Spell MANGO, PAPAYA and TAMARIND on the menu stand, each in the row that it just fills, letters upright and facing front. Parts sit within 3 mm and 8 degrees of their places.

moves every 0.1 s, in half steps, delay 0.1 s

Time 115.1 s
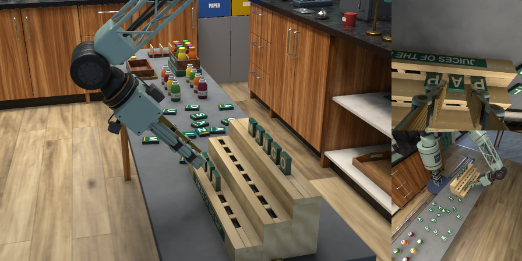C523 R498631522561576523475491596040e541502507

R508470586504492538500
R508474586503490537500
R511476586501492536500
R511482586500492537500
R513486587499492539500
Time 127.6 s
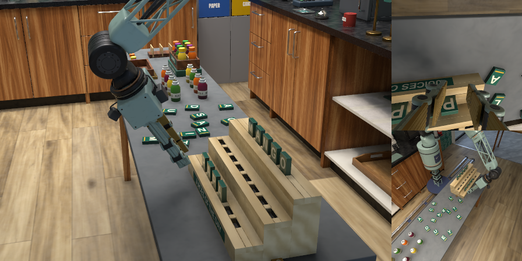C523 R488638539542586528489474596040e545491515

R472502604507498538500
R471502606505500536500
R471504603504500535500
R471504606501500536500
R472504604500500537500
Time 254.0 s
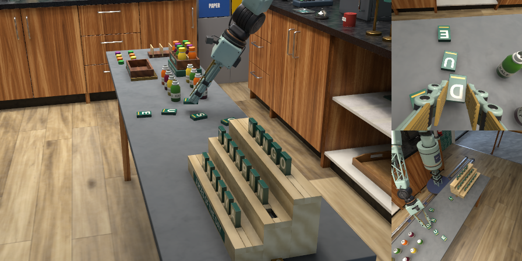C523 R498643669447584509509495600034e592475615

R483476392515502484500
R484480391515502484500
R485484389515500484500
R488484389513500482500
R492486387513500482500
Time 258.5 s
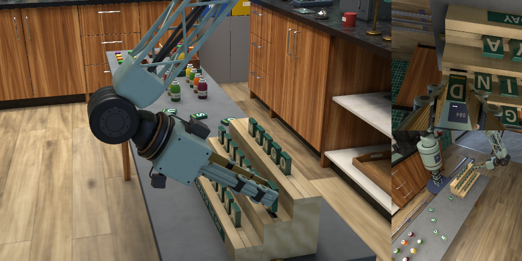C523 R532624462580557519477500597034e549497471

R500508500
R500510500503500500500
R500510500
R500510500
R500510500
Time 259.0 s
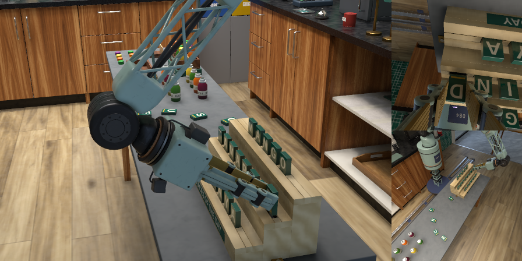C523 R532626462580556520477499597034e549500470

R500510500
R500510500
R500512500
R500512500
R500510500
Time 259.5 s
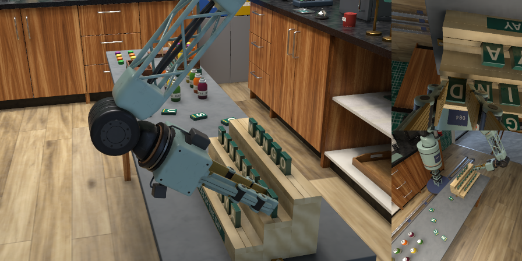C523 R533629462580556520477499597034e548501470

R500508500
R500506500
hold
hold
R500500500
hold
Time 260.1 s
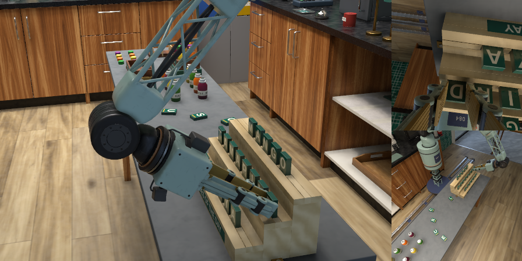C523 R533630462580556520477499597034e548503470

hold
hold
R500500500500500500510
R500500500500500500505
hold
hold
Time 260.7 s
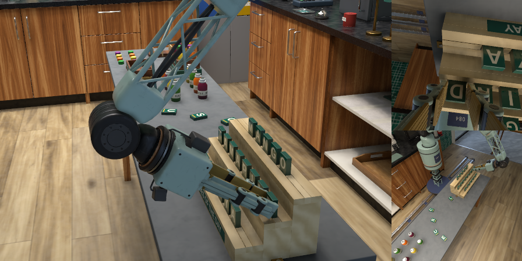C523 R533630462580556520477499597040e548503470

R496500499
R490496497
R476488495
R457472491
R448454489
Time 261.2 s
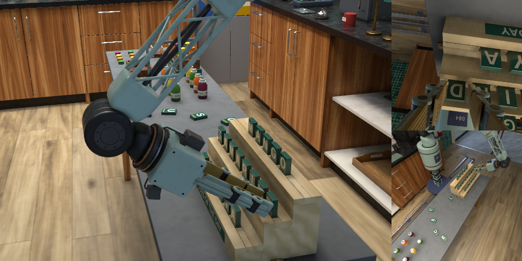C523 R527627460580556520477499597040e547505470

R453434490
R463424490
R472432491
R481448496
R488468499
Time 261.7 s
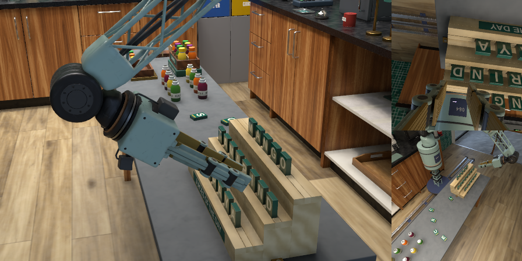C523 R518611458580557520477499597040e548503470

R496484499
hold
hold
hold
hold
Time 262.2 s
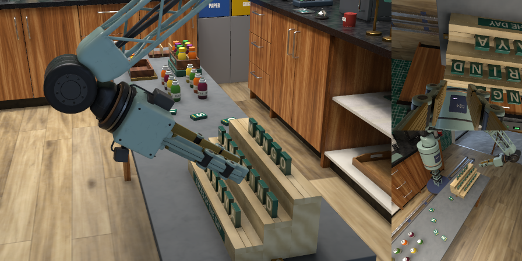C523 R517608458580556520477499597040e548502470

hold
hold
hold
hold
hold
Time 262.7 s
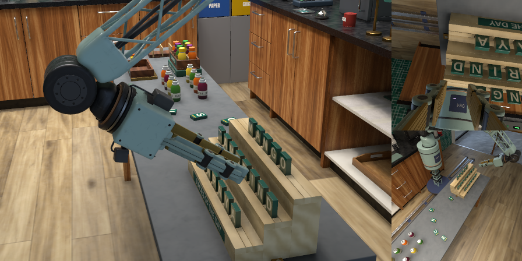C523 R517608458580556520477499597040e548503470

hold
hold
hold
hold
hold
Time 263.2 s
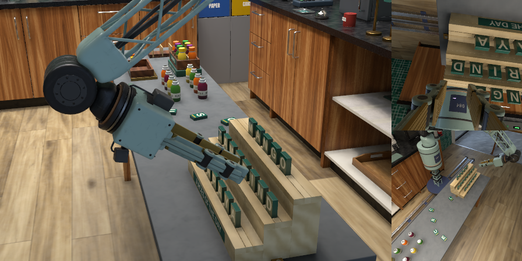C523 R517608458580556520477499597040e548503470

done
